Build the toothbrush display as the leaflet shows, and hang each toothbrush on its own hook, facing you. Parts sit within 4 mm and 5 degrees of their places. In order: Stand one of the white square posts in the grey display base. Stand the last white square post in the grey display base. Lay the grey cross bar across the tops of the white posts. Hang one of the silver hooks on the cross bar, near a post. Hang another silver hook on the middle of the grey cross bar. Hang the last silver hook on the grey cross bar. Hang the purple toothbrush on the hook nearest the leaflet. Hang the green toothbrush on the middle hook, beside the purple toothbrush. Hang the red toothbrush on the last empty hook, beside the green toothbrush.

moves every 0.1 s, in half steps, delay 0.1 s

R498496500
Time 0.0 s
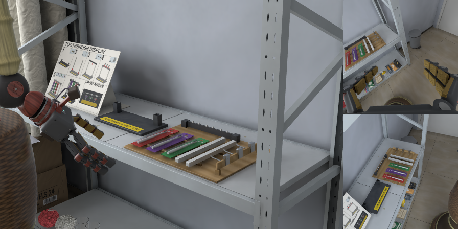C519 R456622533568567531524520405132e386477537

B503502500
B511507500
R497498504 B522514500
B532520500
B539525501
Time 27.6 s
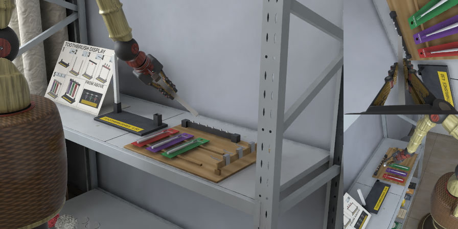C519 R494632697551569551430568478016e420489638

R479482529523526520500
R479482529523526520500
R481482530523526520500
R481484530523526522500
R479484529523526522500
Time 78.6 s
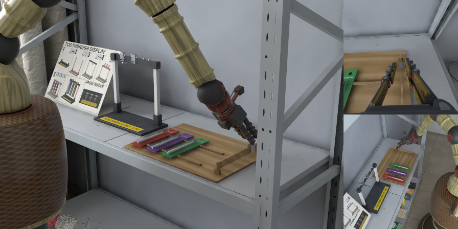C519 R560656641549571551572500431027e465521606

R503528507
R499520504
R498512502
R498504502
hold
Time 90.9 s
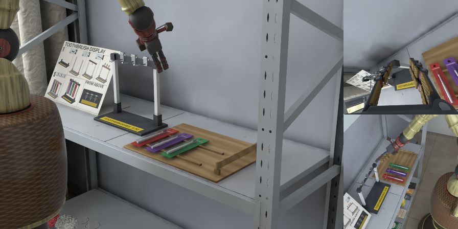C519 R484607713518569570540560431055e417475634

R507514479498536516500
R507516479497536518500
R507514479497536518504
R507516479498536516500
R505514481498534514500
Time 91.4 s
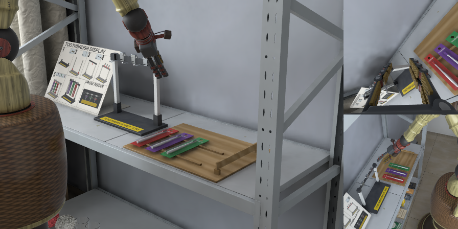C519 R486612709527574562510562422055e415474635

R502510486499522510500
hold
hold
R500496498500500500500
hold
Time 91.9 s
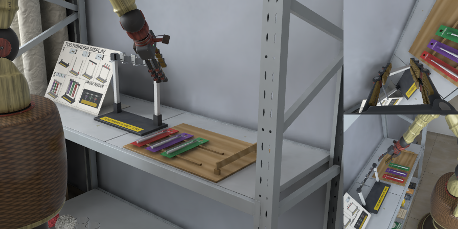C519 R487615706532577555489561421059e415475636

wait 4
R498496498
hold
hold
R501506490499514506500
R505514482500530512500
R505520479500538516500
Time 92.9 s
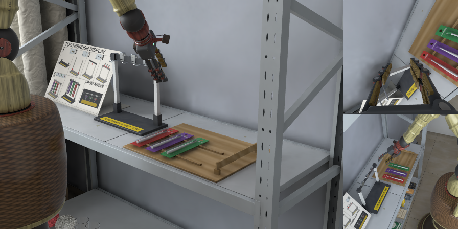C519 R487615705533578554486560422059e415474636

R505520479500538516503
R507520479500536516500
R507520479500536516500
R507518479500538516500
R505520479500538516500
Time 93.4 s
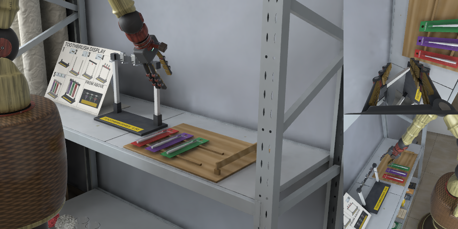C519 R489621701537583542453556432059e416476639

R507520479500536514500
R505522479500536514500
R505522479500538516500
R505520479500538516500
R507524479500538514500
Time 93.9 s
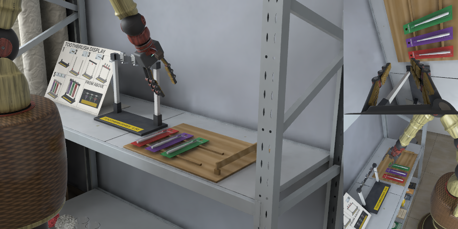C519 R490626696537588531428548449062e419477642

R505524481500536514500
R503522480502536514500
R503522478502538514500
R507522479502538514500
R507520481500538514500
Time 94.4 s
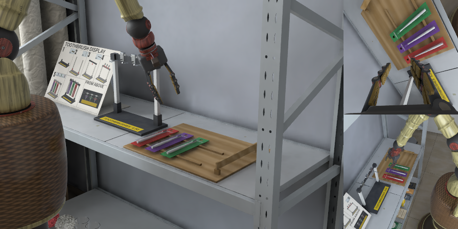C519 R492633691533593518409536480062e424480646

R505522481500538514500
R505522481502538512500
R503520480502536512500
R503520480502536514500
R505520481502538514500
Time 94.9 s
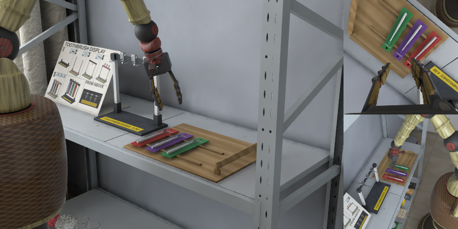C519 R493639687526596510404526509062e430484649

R505520481502538514500
R505520481502538514500
R505518482502536512500
R505520482502536512500
R505520482502536514500
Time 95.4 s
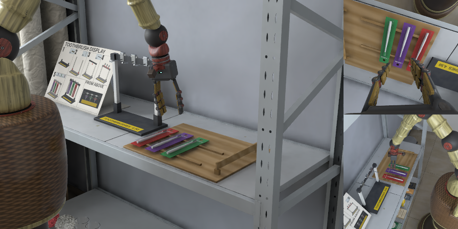C519 R495645683515599503411512544062e436489649

R503528482502536514500
R504532484502532512500
R502534488500522510500
R501530494499512508500
R499522496
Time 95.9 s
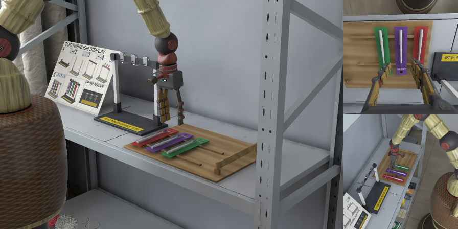C519 R496653679504600502426502567062e443496649

R498510498
hold
R498498498
hold
hold
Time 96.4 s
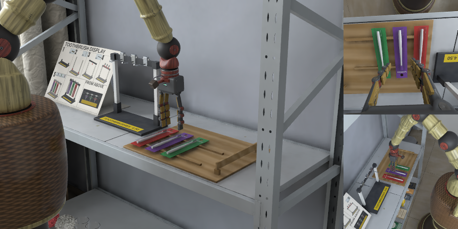C519 R496656679502600501427501569062e445498650

hold
R498518498
R496540499500500502500
R494554499
R498548500500500502500
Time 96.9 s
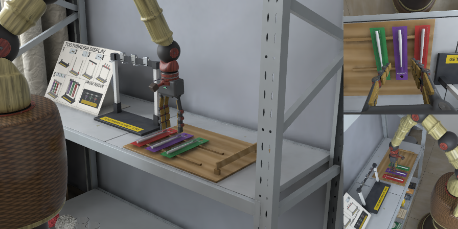C519 R496661679502600501427501569062e447501651

R498536498
R498524498
R498514498
R498508498
hold
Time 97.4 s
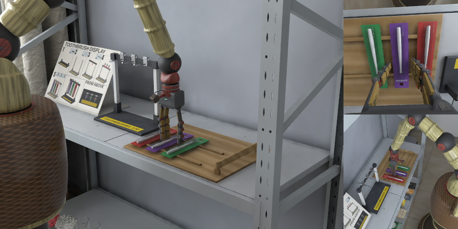C519 R495670679501600500427500569062e451508654

hold
R498496498500500500485
hold
hold
hold
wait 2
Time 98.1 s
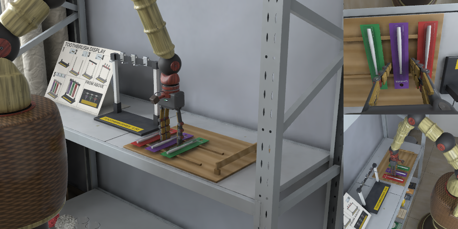C519 R495671679501600500427500569057e452509654

hold
hold
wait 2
R498468500500500498500
R496438499503500496500
R486408502505500491500
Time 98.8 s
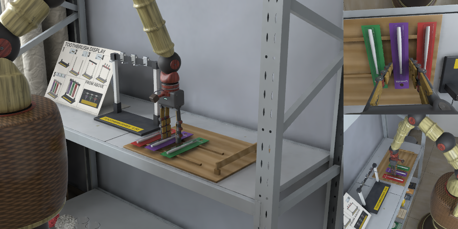C519 R495669679501600500427500569050e451508654

R465400503510500485500
R440408509515500478500
R421426512518498474500
R425452513515498478500
R444472512512498486500
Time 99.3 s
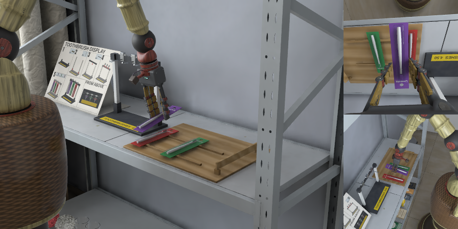C519 R482646681519597512428505569050e433486648

R456484510510498489500
R456484510510498489500
R444476510514498488500
R419470516519496483500
R401464526526494478500
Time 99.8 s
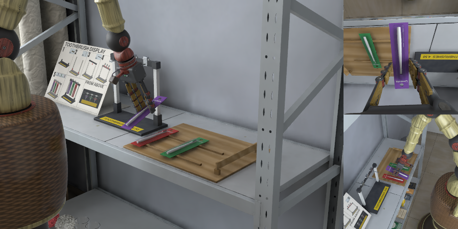C519 R470642684530593523427507568050e422479646

R398466533530496476500
R406470545532498476500
R415476556534500477500
R424480563532500476500
R433484569532498476500
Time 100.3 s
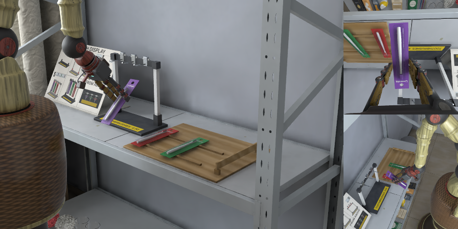C519 R448635693547577543428506569050e407478653

R442488574530496474500
R454492576530496472500
R462494577530496472500
R468498576530494472500
R471498574530494472500
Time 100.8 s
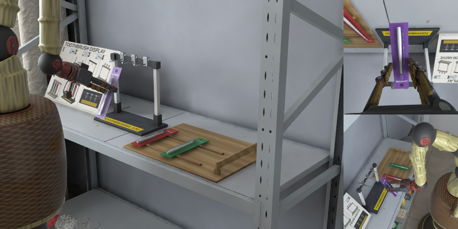C519 R435632712561551561428505569050e394493675

R473498569530496472500
R476498563530498474500
R479498558530498474500
R482498554532498476500
R484498550532498478500
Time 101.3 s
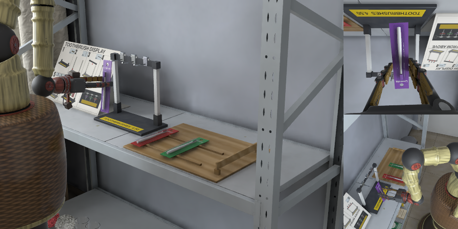C519 R428632731568515572427504568050e384516693

R492498541527500482500
R499496530520502487500
R503496519513502494500
R504496511507500497500
R505496505
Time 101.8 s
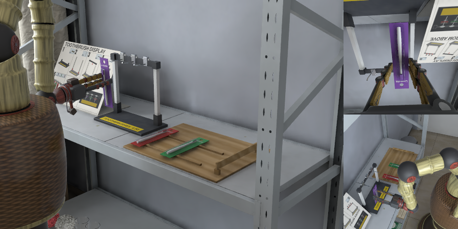C519 R427632740569494572428500569050e380533700

hold
hold
hold
hold
R508494503
R517494509498500502500
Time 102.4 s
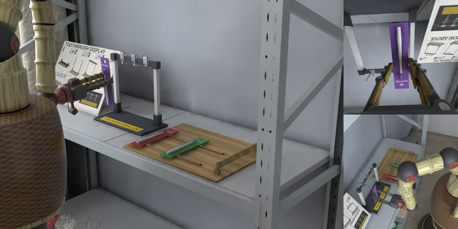C519 R428632741569493572427500569050e381534701

R522494513
R523494511
R518496513
R514496512
R514500512
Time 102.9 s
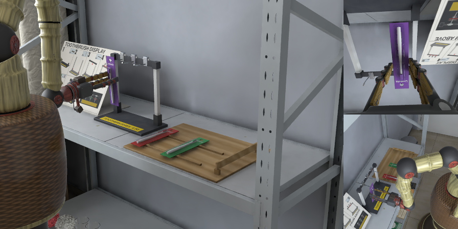C519 R433632745569494573427500569050e386532700

R514502512
R518502517
R519500519
R520502517
R514504512
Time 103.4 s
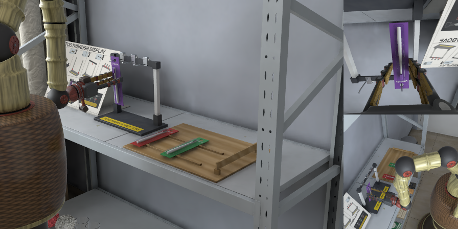C519 R437633750569494572427500569050e389533700

R507502505
hold
hold
R498496498500500500511
hold
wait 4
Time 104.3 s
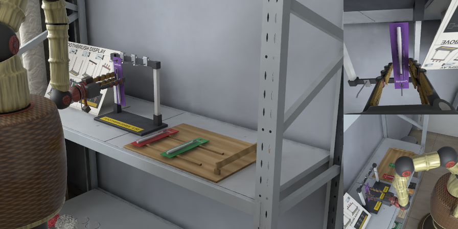C519 R439634752569494573427500569050e391534700

hold
hold
hold
hold
hold
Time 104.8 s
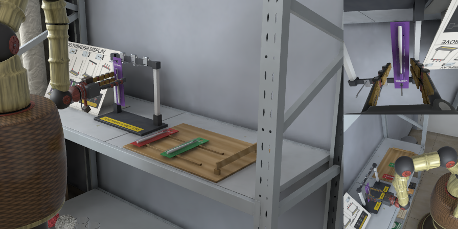C519 R439634752569494573427500569061e391534700

hold
hold
hold
hold
hold
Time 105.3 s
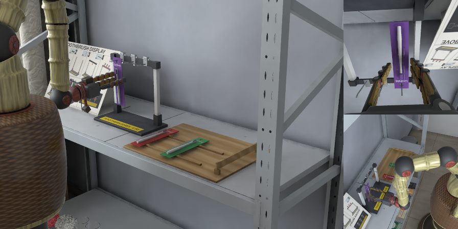C519 R439634752569494573427500569061e391534700

hold
R481496477
R464496456498500502500
R463500438487498508500
R482500435476496513500
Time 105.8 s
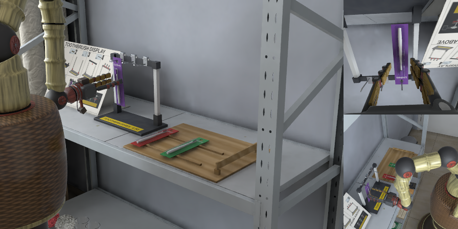C519 R434634746568496573427501569061e388533700

R512504437469498520500
R537508443468502524500
R552508447470504524500
R559510446470506524500
R561510442470504526500
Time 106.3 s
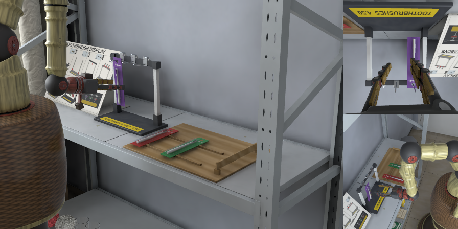C519 R439636733567524571427505568061e395516690

R564508439470504526500
R567508431470504526500
R571510430470502526500
R574510428468500524500
R576510428466498521500
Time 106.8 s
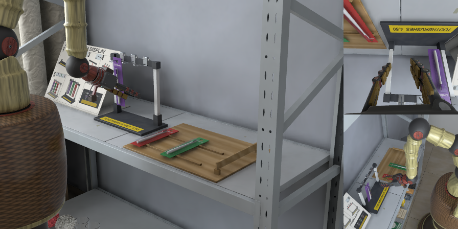C519 R457640716558558557427507568061e411497672

R574510428466498521500
R574510428466498521500
R574510426468502522500
R576510426470506524500
R574512426470510524500
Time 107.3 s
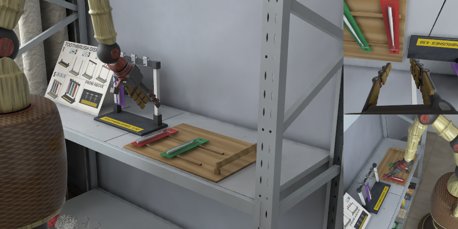C519 R476644697544581538424511564061e422487654

R574512426472510526500
R572512428473510528500
R574512426475510529500
R574512426477508531500
R576512424479506531500
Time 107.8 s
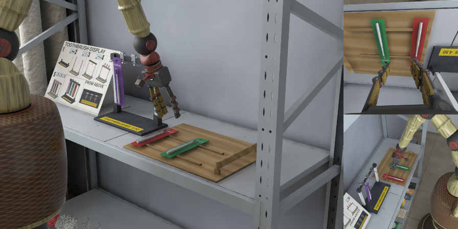C519 R493647682527595516426510567061e433488646

R567518429481504530500
R555526442484504526500
R534532465489504519500
R514530486493502509500
R499522496
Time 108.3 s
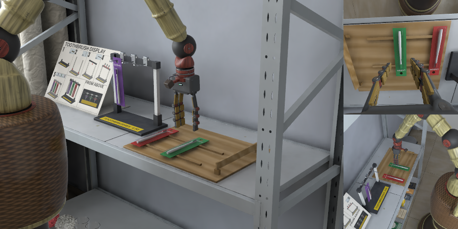C519 R509654666501600501427500569061e449499641

R496510501
hold
hold
hold
hold
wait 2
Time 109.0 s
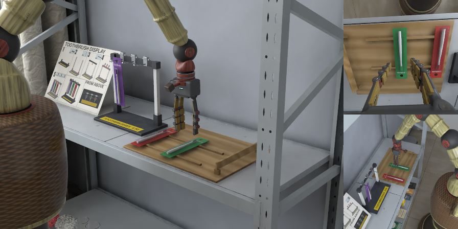C519 R509656666501600500427501569061e451502642

hold
R498520502
R498542502
R498554500
R502546500
R498536500
R496526499
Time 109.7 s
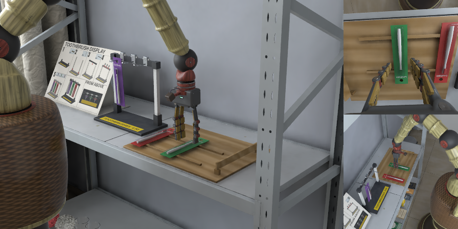C519 R509666667501600500427501569061e455509644

R498514500
R498508500
hold
hold
R498496498502500500487
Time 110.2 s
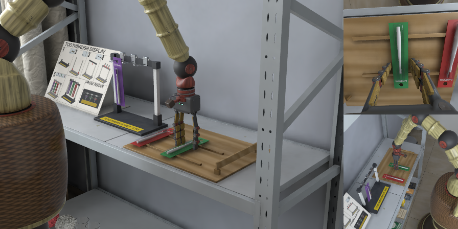C519 R509671667501600500427501569061e457512644

hold
R498496498500500500500
hold
hold
R498498500
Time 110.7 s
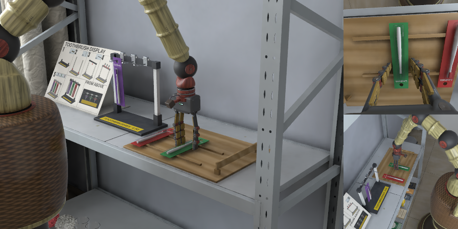C519 R509671666501600500427501569058e457512644

hold
hold
R498498500500500500497
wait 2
R498470500
R494440499502500498500
R485408504505500491500
